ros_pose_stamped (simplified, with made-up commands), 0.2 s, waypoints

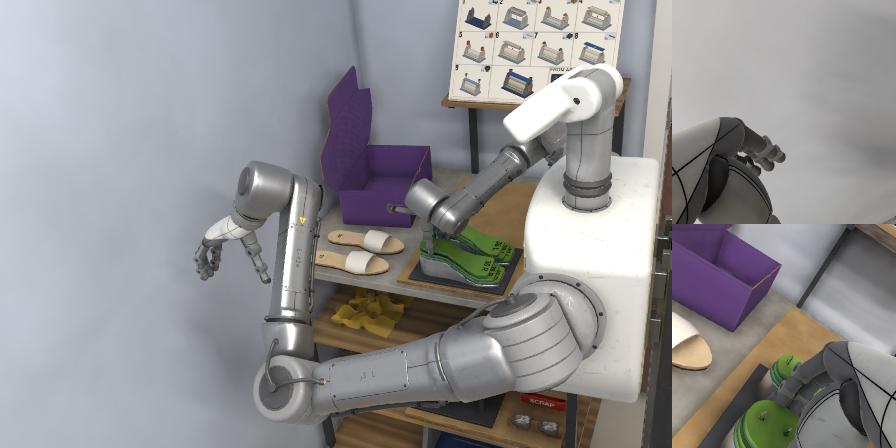R 458 -477 104, 8 -5 -100, -2 -100 4, 40, tips 14 21 134, 26 78 135, 7 78 136, -11 77 132. L 674 35 353, 0 0 -100, -100 0 0, 104, tips 9 10 133, 25 -112 135, 6 -113 135, -11 -113 131. Base. Camera -33 951 1119, 40 -75 -52, -91 -38 -14
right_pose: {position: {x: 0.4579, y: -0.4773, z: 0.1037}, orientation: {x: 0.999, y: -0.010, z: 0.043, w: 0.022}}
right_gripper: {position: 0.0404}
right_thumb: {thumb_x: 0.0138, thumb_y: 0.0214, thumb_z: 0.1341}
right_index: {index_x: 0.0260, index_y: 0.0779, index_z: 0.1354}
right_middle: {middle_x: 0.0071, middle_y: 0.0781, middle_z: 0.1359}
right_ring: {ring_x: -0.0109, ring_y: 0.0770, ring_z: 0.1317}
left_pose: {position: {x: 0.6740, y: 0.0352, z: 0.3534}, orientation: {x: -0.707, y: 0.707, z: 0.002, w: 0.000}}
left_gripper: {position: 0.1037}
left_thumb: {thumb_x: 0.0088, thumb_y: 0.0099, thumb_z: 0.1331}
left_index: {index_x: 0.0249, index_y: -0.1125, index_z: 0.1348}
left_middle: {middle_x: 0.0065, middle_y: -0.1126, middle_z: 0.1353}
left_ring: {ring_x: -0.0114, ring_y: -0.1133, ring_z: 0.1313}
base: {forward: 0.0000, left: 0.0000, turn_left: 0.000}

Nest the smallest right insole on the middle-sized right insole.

right_pose: {position: {x: 0.4575, y: -0.4769, z: 0.1011}, orientation: {x: 0.999, y: -0.008, z: 0.047, w: 0.022}}
right_gripper: {position: 0.0457}
right_thumb: {thumb_x: 0.0133, thumb_y: 0.0185, thumb_z: 0.1332}
right_index: {index_x: 0.0265, index_y: 0.0815, index_z: 0.1352}
right_middle: {middle_x: 0.0073, middle_y: 0.0824, middle_z: 0.1354}
right_ring: {ring_x: -0.0111, ring_y: 0.0808, ring_z: 0.1314}
left_pose: {position: {x: 0.6734, y: 0.0350, z: 0.3537}, orientation: {x: -0.707, y: 0.707, z: 0.001, w: 0.000}}
base: {forward: -0.0001, left: 0.0000, turn_left: 0.001}
